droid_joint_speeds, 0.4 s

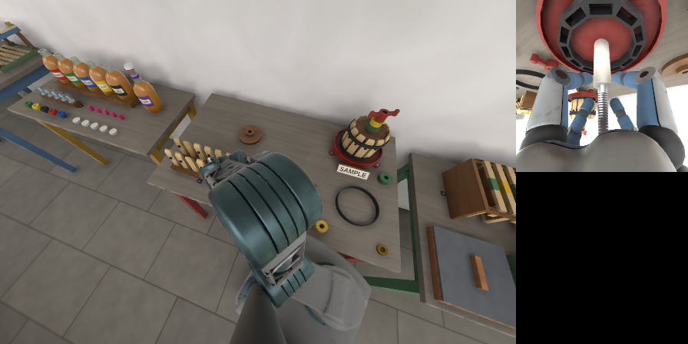R joints -103 30 8 138 41 23 21, 299 354 153, 59 -13 -80, 71 55 44, 51, tips 0 -35 158, 37 0 157, 0 35 158, -34 0 158. Torso joints 578. Base. Head 36 61. Camera -7 203 752, 39 28 -88, 59 -81 0

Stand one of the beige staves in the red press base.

[0.37, 0.27, -0.58, -0.60, -0.52, 1.21, -0.77, 0.75, 0.000, 0.006, 0.000, -0.008, 0.000, -0.002, 0.000, -0.008, -0.002, 0.007, 0.000, -0.002, 0.000, 0.000, 0.000, 0.000, 0.00, 0.00]
